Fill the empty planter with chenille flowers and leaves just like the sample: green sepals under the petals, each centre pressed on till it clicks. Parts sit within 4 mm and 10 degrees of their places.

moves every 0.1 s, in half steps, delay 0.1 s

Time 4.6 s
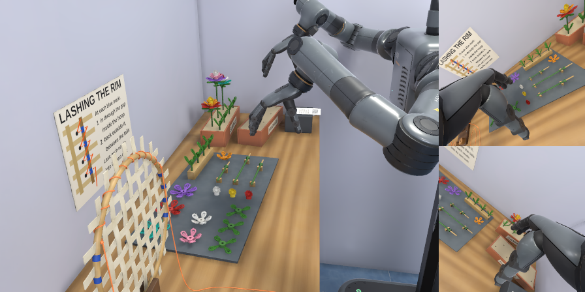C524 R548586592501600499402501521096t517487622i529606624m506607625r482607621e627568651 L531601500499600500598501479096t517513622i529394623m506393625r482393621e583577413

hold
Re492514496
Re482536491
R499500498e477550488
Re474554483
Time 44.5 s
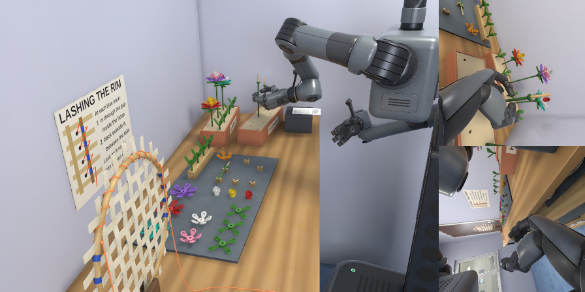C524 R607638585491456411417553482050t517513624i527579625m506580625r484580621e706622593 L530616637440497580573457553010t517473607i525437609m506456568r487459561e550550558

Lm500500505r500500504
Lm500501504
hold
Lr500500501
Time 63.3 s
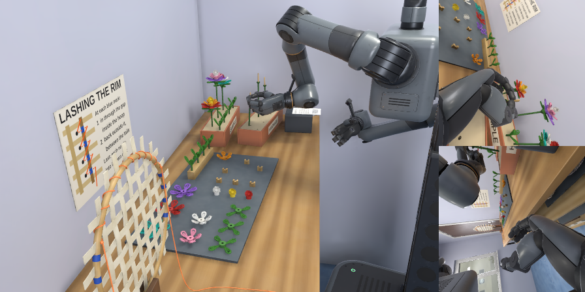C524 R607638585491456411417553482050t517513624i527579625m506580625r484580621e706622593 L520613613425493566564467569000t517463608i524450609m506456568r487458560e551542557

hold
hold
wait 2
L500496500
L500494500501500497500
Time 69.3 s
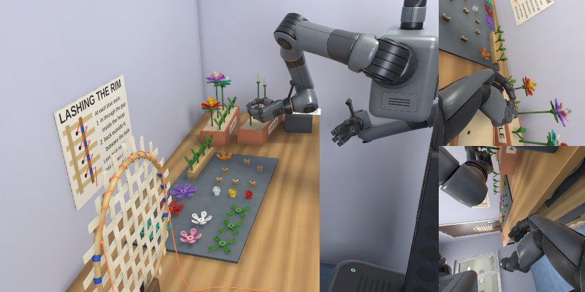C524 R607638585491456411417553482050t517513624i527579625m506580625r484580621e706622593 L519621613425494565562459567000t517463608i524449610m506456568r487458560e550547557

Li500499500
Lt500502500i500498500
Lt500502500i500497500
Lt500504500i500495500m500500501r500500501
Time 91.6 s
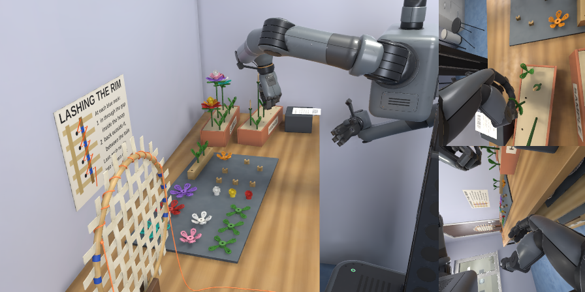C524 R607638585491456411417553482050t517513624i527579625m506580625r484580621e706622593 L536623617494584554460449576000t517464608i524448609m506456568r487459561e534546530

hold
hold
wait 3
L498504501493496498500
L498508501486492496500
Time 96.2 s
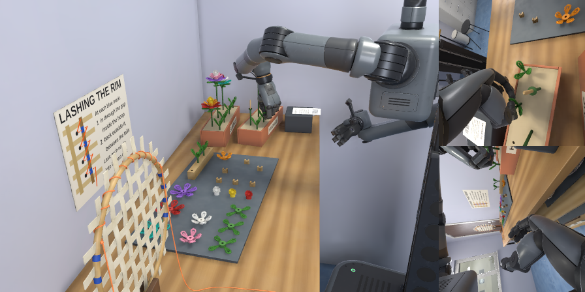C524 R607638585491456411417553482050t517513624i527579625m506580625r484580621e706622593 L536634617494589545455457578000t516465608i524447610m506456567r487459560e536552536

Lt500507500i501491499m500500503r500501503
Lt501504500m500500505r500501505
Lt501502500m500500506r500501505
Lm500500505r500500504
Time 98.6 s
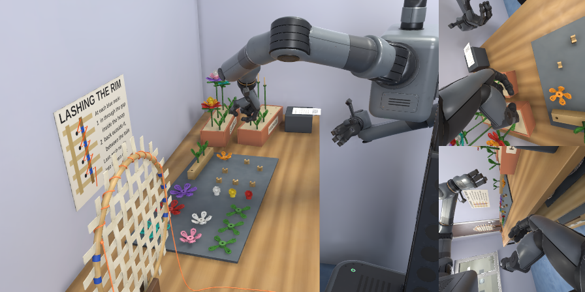C524 R607638585491456411417553482050t517513624i527579625m506580625r484580621e706622593 L503624580438575521425451455007t517470608i525437609m506456574r487460566e537541485

L418528449504446494500e503504489
L423532456504448494500e498504501
L437530468503456497500
L453526477501464497500
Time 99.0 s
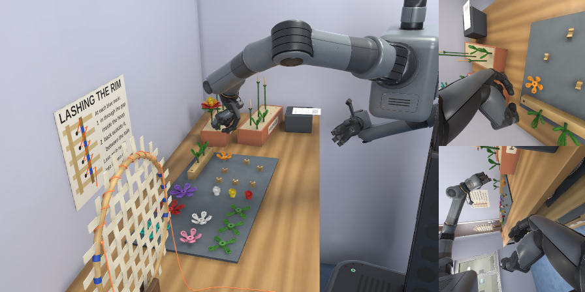C524 R607638585491456411417553482050t517513624i527579625m506580625r484580621e706622593 L486630569437578499446456428007t517470608i525437609m506456574r487460566e536543485

L471518488501474497500
L484512495501482497500
hold
hold
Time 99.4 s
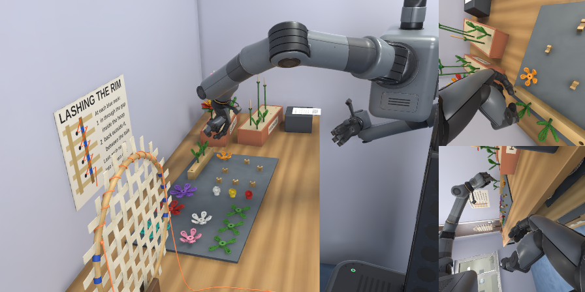C524 R607638585491456411417553482050t517513624i527579625m506580625r484580621e706622593 L482633567440579490457457421007t517470608i525437609m506456574r487460566e535544487

hold
hold
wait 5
L494510500499500503500
L487522498499502503500
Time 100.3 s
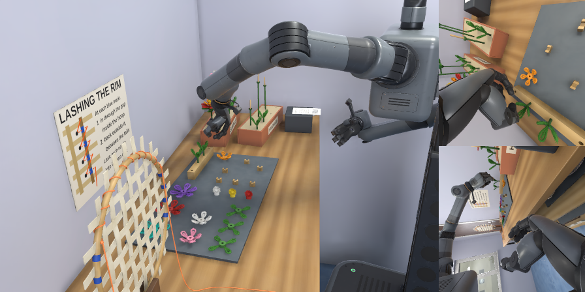C524 R607638585491456411417553482050t517513624i527579625m506580625r484580621e706622593 L481634567439579490457457421007t517470608i525437609m506456574r487460566e535544487

L484524497499502503500
L484522497
L487516498
L492512501
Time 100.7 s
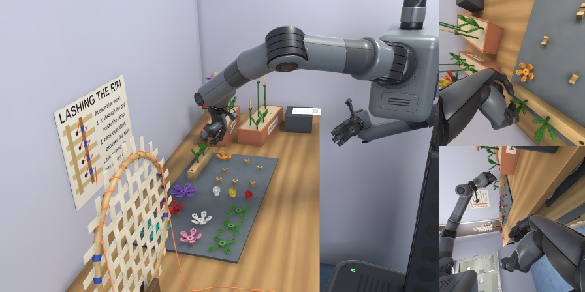C524 R606638585491456411417553482050t517513624i527579625m506580625r484580621e706622593 L478638566438578490457456421007t517470608i525437609m506456574r487460566e534546488

hold
hold
L499500498
hold
Lt500497500i500503500
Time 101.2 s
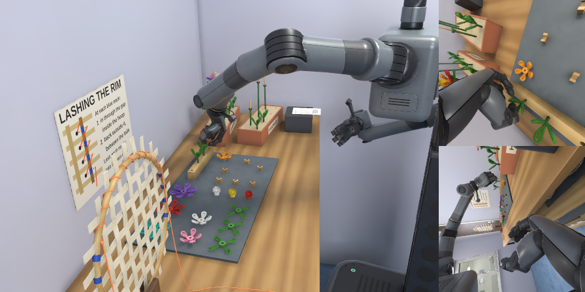C524 R607638585491456411417553482050t517513624i527579625m506580625r484580621e706622593 L477639566438578491457456421007t517470608i525437609m506456574r487460566e534548489

Lt500494500i499505500
Lt500495500
Li499505500
Lt500498500i499505500
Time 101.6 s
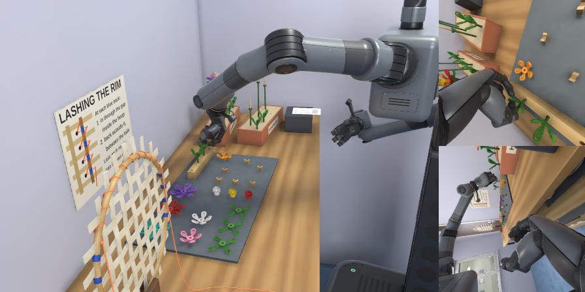C524 R607638585491456411417553482050t517513624i527579625m506580625r484580621e706622593 L477639566438578491457456421000t517466608i525441609m506456574r487460566e534548489

Lt500498500i500505500
Lt500497500i500505500
Lt500499500i500501500
Lt501498498i500502498
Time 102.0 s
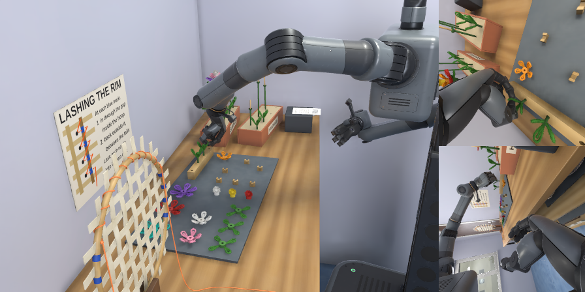C524 R607638585491456411417553482050t517513624i527579625m506580625r484580621e706622593 L477639566438578491457456421000t517464608i524447610m506456574r487460566e534548489

Lt501497498m500500497r500500497
Li500504498
Lt500497499m500500497r500500497
Lm500500497r500500497
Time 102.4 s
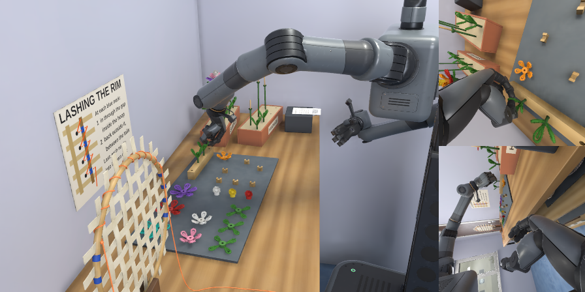C524 R607638585491456411417553482050t517513624i527579625m506580625r484580621e706622593 L477639566438578491457456421000t517464607i524447609m506456572r487460564e534548489

Lm500500497r500500497
Lm500500497
L500498500
L500488500m500500498r500499499
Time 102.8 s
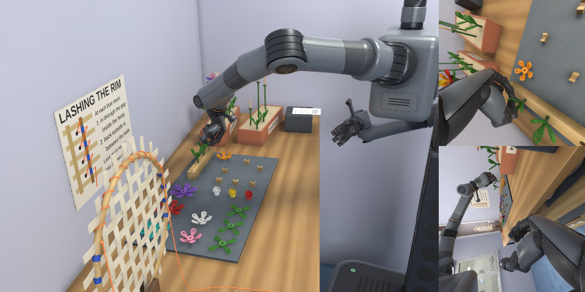C524 R607638585491456411417553482050t517513624i527579625m506580625r484580621e706622593 L477639566438578491457456421000t517464608i524447609m506456568r487460561e534548489

L500476500
L501462502501502502500
L503450503504504505500
L510438511511510515500
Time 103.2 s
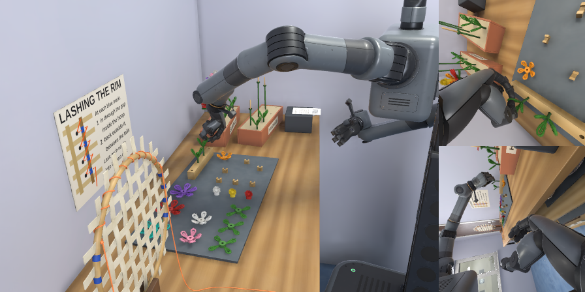C524 R607638585491456411417553482050t517513624i527579625m506580625r484580621e706622593 L477633567437577492456456422000t517464608i524447609m506456567r487459560e535544486

L517428526516518524500
L526416540517520526500
L533406550517520526500
L537402557516518522500e518462492
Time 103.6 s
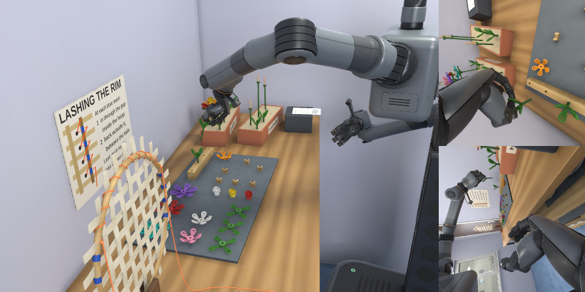C524 R607638585491456411417553482050t517513624i527579625m506580625r484580621e706622593 L481616574424565509454457422000t517464607i524447609m506456567r487459560e540538480

L539404563514514518500
L542410566511512515500
L546414569508510512500
L549418573506508511500
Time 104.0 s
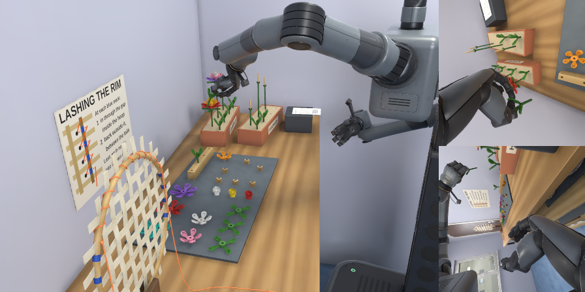C524 R607638585491456411417553482050t517513624i527579625m506580625r484580621e706622593 L490595588418552523452458423000t517464607i524447609m506456567r487459560e542529483

L552420576505508509500
L557426578504506505500
L560430582e511454561
L563438585500502500500e515454573
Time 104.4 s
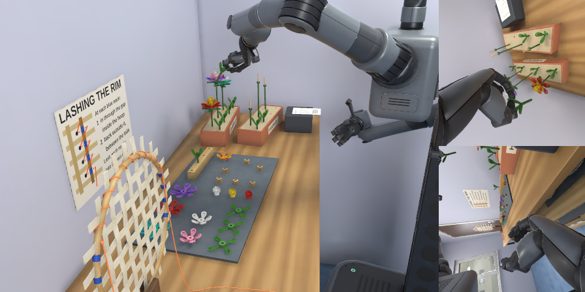C524 R607638585491456411417553482050t517513624i527579625m506580625r484580621e706622593 L502577605416547529450457424000t517464607i524447609m506456567r487459560e544520494

L566446588
L569456591497500497500
L574466592494498494500
L578484592493496490500
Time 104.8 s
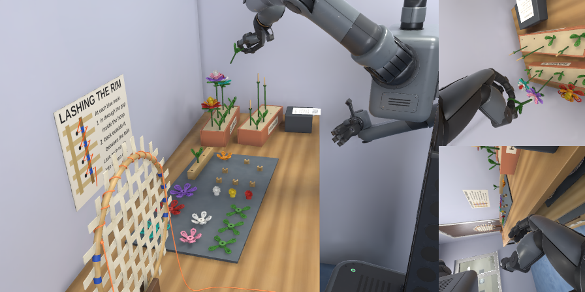C524 R607638585491456411417553482050t517513624i527579625m506580625r484580621e706622593 L517567625417549528450457425000t517464607i524447609m506456567r487459560e548513513

L580504592492494488500
L578528584491492484500
L573550575488490483500
L563576557488490481500e527526590
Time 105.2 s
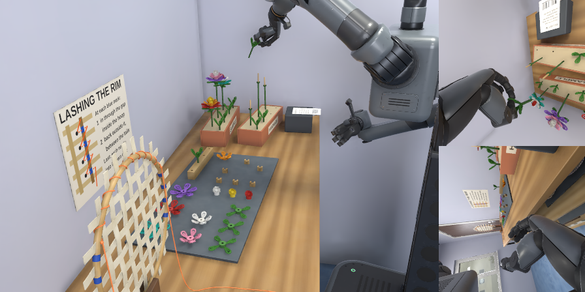C524 R607638585491456411417553482050t517513624i527579625m506580625r484580621e706622593 L534570644422560519449457426000t517463607i524447609m506456567r487459560e553514536

L551596542489490480500e518536574
L537608524490492482500
L526614508491492484500
L515618495491492486500
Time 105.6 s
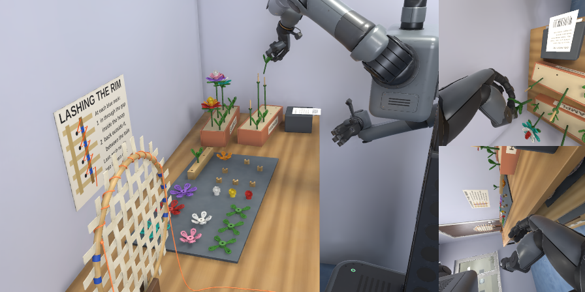C524 R607638585491456411417553482050t517513624i527579625m506580625r484580621e706622593 L545592652430571507449457426000t517463607i524447609m506456567r487459560e555524550

L508616487492494488500
L503602482493494490500
L499582484495496491500
L496556487498498494500
